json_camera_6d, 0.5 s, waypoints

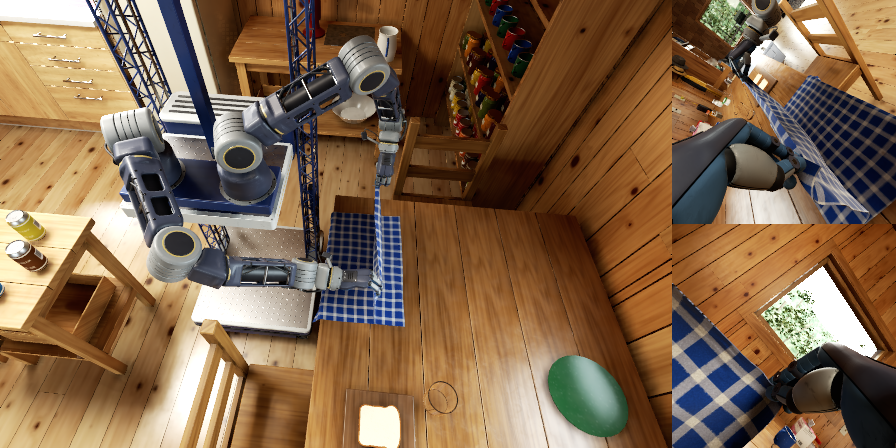R 118 175 979, 69 48 54, 72 -36 -60, 0, tips 15 38 104, 19 44 106, 3 39 105, -11 38 102. L 150 -141 1204, -3 59 81, 10 -80 59, 0, tips 21 -38 103, 18 -46 107, 5 -27 98, -10 -39 103. Camera 1116, 2 -59 -81
{"right": {"position": [0.118, 0.175, 0.979], "rotation": [0.099, -0.799, 0.593, 0.717, -0.356, -0.600], "gripper": 0.000, "thumb": [0.015, 0.038, 0.104], "index": [0.019, 0.044, 0.106], "middle": [0.003, 0.039, 0.105], "ring": [-0.011, 0.038, 0.102]}, "left": {"position": [0.150, -0.141, 1.204], "rotation": [-0.994, -0.100, 0.033, 0.100, -0.803, 0.588], "gripper": 0.000, "thumb": [0.021, -0.038, 0.103], "index": [0.018, -0.046, 0.107], "middle": [0.005, -0.027, 0.098], "ring": [-0.010, -0.039, 0.103]}}

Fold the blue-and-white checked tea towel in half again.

{"right": {"position": [0.071, 0.200, 1.016], "rotation": [0.118, -0.787, 0.605, 0.699, -0.367, -0.614], "gripper": 0.000, "thumb": [0.020, 0.076, 0.076], "index": [0.014, 0.016, 0.090], "middle": [0.004, 0.028, 0.098], "ring": [-0.010, 0.039, 0.102]}, "left": {"position": [0.102, -0.117, 1.243], "rotation": [-0.985, -0.173, 0.030, 0.157, -0.791, 0.592], "gripper": 0.000, "thumb": [0.019, -0.072, 0.077], "index": [0.014, -0.014, 0.088], "middle": [0.005, -0.027, 0.098], "ring": [-0.010, -0.039, 0.102]}}
